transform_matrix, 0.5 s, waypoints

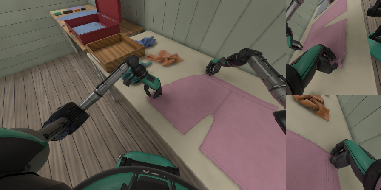R 710 -331 15, 2 0 -100, 95 31 2, 9, tips 16 37 122, 21 60 124, 4 62 124, -12 61 122, -27 63 109. L 467 30 16, 1 -1 -100, 16 99 -1, 14, tips 15 -35 123, 21 -64 125, 4 -64 124, -12 -61 122, -28 -64 109. Base. Head 10 45. Camera 143 14 459, 58 12 -81, 17 -98 -3
right matrix: -0.314 0.949 0.015 0.710 0.949 0.314 0.003 -0.331 -0.002 0.016 -1.000 0.015; gripper: 0.009; thumb: 0.016 0.037 0.122; index: 0.021 0.060 0.124; middle: 0.004 0.062 0.124; ring: -0.012 0.061 0.122; little: -0.027 0.063 0.109
left matrix: -0.986 0.165 0.012 0.467 0.165 0.986 -0.011 0.030 -0.014 -0.009 -1.000 0.016; gripper: 0.014; thumb: 0.015 -0.035 0.123; index: 0.021 -0.064 0.125; middle: 0.004 -0.064 0.124; ring: -0.012 -0.061 0.122; little: -0.028 -0.064 0.109
base: 0.000 0.000 0.000
head: 0.175 0.785

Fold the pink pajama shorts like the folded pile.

right matrix: -0.314 0.949 0.009 0.710 0.949 0.314 0.001 -0.332 -0.002 0.009 -1.000 0.011; gripper: 0.014; thumb: 0.015 0.036 0.123; index: 0.021 0.061 0.125; middle: 0.004 0.064 0.125; ring: -0.012 0.060 0.122; little: -0.027 0.062 0.109
left matrix: -0.986 0.165 0.010 0.468 0.165 0.986 -0.002 0.032 -0.010 0.000 -1.000 0.011; gripper: 0.016; middle: 0.004 -0.064 0.126
